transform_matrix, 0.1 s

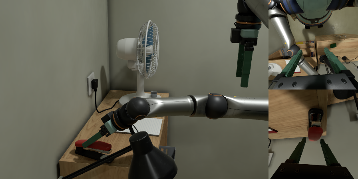R 740 -60 58, 72 -20 -66, 31 95 5, 52. L 284 -25 318, 0 0 -100, 0 100 0, 80. Camera 437 843 577, 16 -93 -34, -99 -17 0
right matrix: -0.617 0.307 0.725 0.740 0.238 0.950 -0.200 -0.060 -0.751 0.049 -0.659 0.058; gripper: 0.052
left matrix: -1.000 -0.001 0.001 0.284 -0.001 1.000 -0.002 -0.025 -0.001 -0.002 -1.000 0.318; gripper: 0.080

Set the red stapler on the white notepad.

right matrix: -0.615 0.307 0.726 0.745 0.238 0.950 -0.200 -0.060 -0.752 0.050 -0.658 0.041
